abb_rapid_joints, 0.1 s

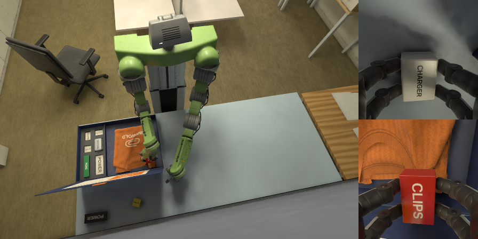R joints -6 -29 51 92 110 146 33, 400 -214 128, 5 -19 -98, 0 98 -19, 35, tips 18 -25 146, 18 26 146, -18 26 146, -18 -25 146. L joints -27 23 35 23 39 -102 93, 519 -57 25, -11 -8 -99, -81 -57 14, 37, tips 18 27 146, 18 -26 146, -18 -26 146, -18 27 146. Torso joints 748. Base. Camera 755 -95 1459, -41 10 -91, 18 98 2
T_ROB_R: MoveAbsJ [-6.0,-29.5,51.5,91.8,109.5,145.7,33.0], vmax, fine, tool0;
T_ROB_R: g_MoveTo 35.2;
T_ROB_R: Set_thumb [18.3,-24.8,146.2];
T_ROB_R: Set_index [18.4,26.5,146.3];
T_ROB_R: Set_middle [-18.4,26.2,146.3];
T_ROB_R: Set_ring [-18.4,-25.0,146.4];
T_ROB_L: MoveAbsJ [-26.7,22.5,35.1,23.2,38.7,-102.0,92.7], vmax, fine, tool0;
T_ROB_L: g_MoveTo 37.4;
T_ROB_L: Set_thumb [18.4,26.9,146.2];
T_ROB_L: Set_index [18.4,-26.5,146.1];
T_ROB_L: Set_middle [-18.4,-26.5,146.3];
T_ROB_L: Set_ring [-18.4,26.8,146.2];
Set_torso [747.8];
Set_base [0.0,0.0,0.0];

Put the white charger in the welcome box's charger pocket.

T_ROB_R: g_MoveTo 20.5;
T_ROB_R: Set_thumb [18.3,-14.1,142.9];
T_ROB_R: Set_index [18.4,9.4,140.8];
T_ROB_R: Set_middle [-18.4,9.3,140.9];
T_ROB_R: Set_ring [-18.4,-8.2,141.2];
T_ROB_L: MoveAbsJ [-26.4,21.2,38.0,23.4,39.8,-104.4,93.7], vmax, fine, tool0;
T_ROB_L: g_MoveTo 22.4;
T_ROB_L: Set_thumb [18.4,16.3,143.4];
T_ROB_L: Set_index [18.4,-10.6,141.7];
T_ROB_L: Set_middle [-18.4,-9.9,141.4];
T_ROB_L: Set_ring [-18.4,10.4,141.9];
Set_base [-0.1,-0.1,0.0];
